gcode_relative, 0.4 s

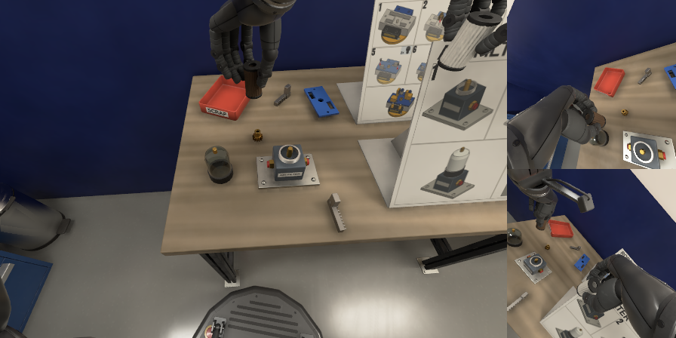R 458 -194 1125, 0 0 -100, 87 49 0, 21, tips 15 29 124, 20 66 125, 4 64 125, -12 59 122, -28 61 109. L 484 66 1043, -1 0 -100, -71 -70 1, 21, tips 16 -29 124, 22 -64 125, 4 -65 125, -13 -58 121, -28 -59 110. Base. Head 9 45. Camera 158 11 1244, 56 11 -82, 15 -99 -3

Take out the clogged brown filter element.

T1 G91 G1 X-3.4 Y75.2 Z-50.4 A0.6 B-0.5 C-0.3 S6.3
T2 G91 G1 X26.8 Y63.0 Z60.7 A0.2 B-0.1 C-35.2 S5.9
